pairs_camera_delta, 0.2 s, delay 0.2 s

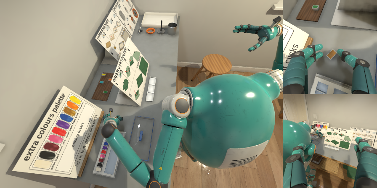R 530 -287 685, -97 23 6, -18 -88 43, 126, tips 0 -75 146, 12 74 147, -12 74 147. L -183 148 863, -12 -12 99, 99 2 13, 37, tips 0 28 145, 12 -26 146, -12 -26 147. Base. Camera 847, -7 -53 -84

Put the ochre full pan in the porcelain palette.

L: position x=+0 y=+1 z=+3 rotation rx=-3.3 ry=-7.1 rz=-15.1 grip=+1 thumb thumb_x=+0 thumb_y=+0 thumb_z=+0 index index_x=+0 index_y=+0 index_z=+0 middle middle_x=+0 middle_y=+0 middle_z=+0 | base forward=+0 left=+0 turn_left=+0.0
